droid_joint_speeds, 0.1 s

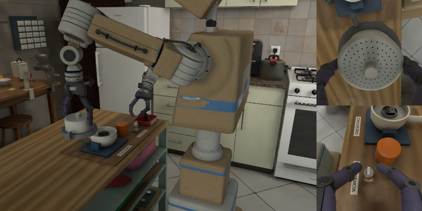R joints 51 39 -54 94 -67 6 131, 391 -109 103, 0 74 -67, 100 0 0, 23, tips 0 -20 146, 0 20 147. L joints 119 28 -120 93 -73 23 146, 429 264 207, 0 0 -100, -99 10 0, 94, tips 0 58 146, 0 -53 147. Torso joints 522. Base. Camera -201 970 562, 38 -87 -32, -92 -40 0

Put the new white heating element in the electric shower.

[-0.06, -0.07, -0.05, -0.11, 0.07, -0.04, -0.11, 0.83, 0.000, 0.016, 0.004, 0.000, -0.033, -0.008, 0.00, 0.00, 0.00, 0.00, 0.00, 0.00, 0.00, 0.38, 0.000, 0.000, 0.000, 0.000, 0.000, 0.000, 0.000, 0.000, 0.000, 0.00]
